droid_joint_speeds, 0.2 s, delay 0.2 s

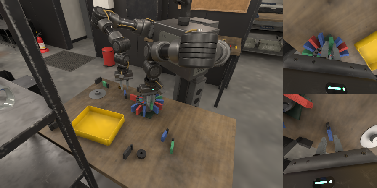R joints 110 12 -117 124 -61 4 -52, 409 -107 70, 0 0 -100, 94 -34 0, 25. L joints 113 24 -109 133 -69 9 90, 393 164 117, 0 0 -100, 96 -29 0, 11. Torso joints 715. Base. Camera 768 651 641, -43 -67 -60, -83 55 -1

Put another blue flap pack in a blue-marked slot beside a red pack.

[-0.19, -0.05, -0.08, -0.08, 0.02, -0.18, -0.04, 0.77, -0.15, -0.02, -0.06, -0.01, 0.01, -0.18, -0.01, 1.00, 0.000, 0.000, 0.000, 0.00]
